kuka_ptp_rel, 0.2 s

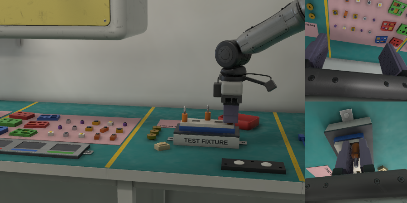R joints 79 55 -115 106 73 -60 -33, 447 -306 77, 0 0 -100, -100 0 0, 15. L joints 82 34 -82 116 85 -96 80, 448 107 295, 0 0 -100, 0 100 0, 94. Torso joints 401. Base. Camera -658 -294 369, 96 18 -22, 18 -98 0

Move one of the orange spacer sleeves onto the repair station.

R: PTP_REL {A1 1.17, A2 0.82, A3 0.57, A4 1.33, A5 0.74, A6 -1.42, A7 -0.11}
R: GRIP(0.0)
